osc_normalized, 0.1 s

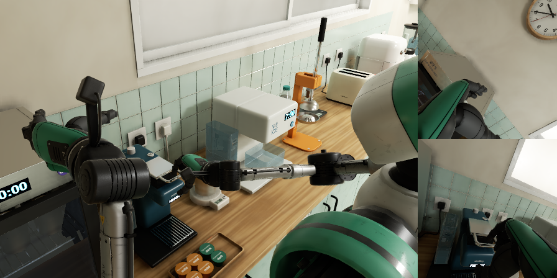R 549 21 1125, 52 16 -84, 80 -41 43, 34, tips 15 13 124, 15 81 125, 6 43 74, -10 40 66, -21 39 59. L 457 312 1457, 71 -69 -10, -69 -72 3, 96, tips 15 12 123, 21 -106 124, 4 -106 125, -13 -107 122, -28 -104 102. Camera -53 528 1694, 60 -64 -48, -73 -69 0

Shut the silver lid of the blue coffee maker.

[0.001, 0.000, 0.041, 0.000, 0.000, 0.000, 0.25, -0.001, -0.019, 0.000, 0.000, 0.013, 0.000, 0.000, 0.000, 0.000, 0.000, 0.000, 0.000, 0.000, 0.000, 0.000, 0.000, 0.000, 0.000, 0.000, 0.000, 0.000, -1.00, 0.000, 0.000, 0.000, 0.000, 0.000, 0.000, 0.000, 0.000, 0.000, 0.000, 0.000, 0.000, 0.000, 0.000, 0.000]
